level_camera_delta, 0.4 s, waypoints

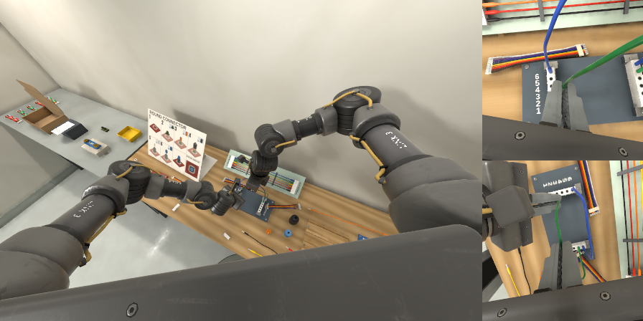R 49 631 325, -13 99 6, 43 0 90, 2. L -11 751 346, 30 79 54, 74 16 -65, 5. Base. Camera 830, 0 80 59, 100 0 0

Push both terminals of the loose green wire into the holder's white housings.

R500519519500500500498 L494504515495500489495 B500500500
